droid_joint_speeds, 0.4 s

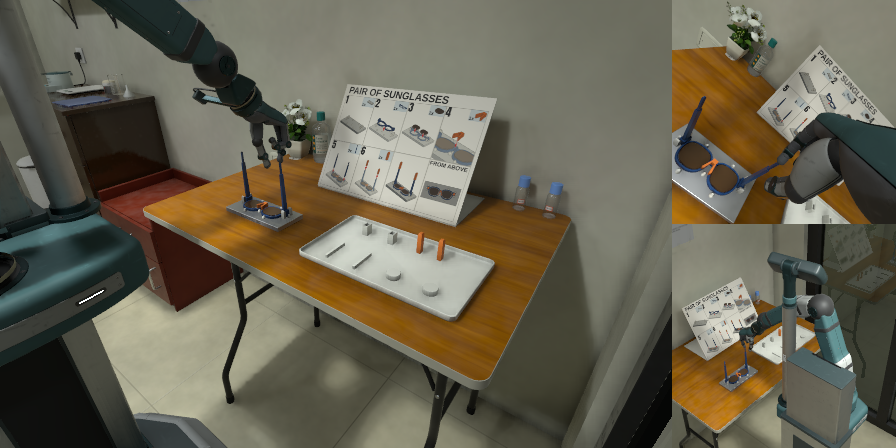R joints -88 15 115 12 -1, 67 537 162, 1 2 -100, 3 100 2, 11, tips 15 28 125, 15 65 125, 7 44 74. Torso joints 516. Base. Camera 682 -4 433, -56 68 -48, 78 62 -2

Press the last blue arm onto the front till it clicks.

[-0.04, 0.04, -0.23, 0.13, 0.03, 0.84, 0.000, -0.003, -0.002, 0.002, -0.005, -0.001, 0.000, 0.000, 0.000, 0.001, 0.000, 0.000, 0.000]
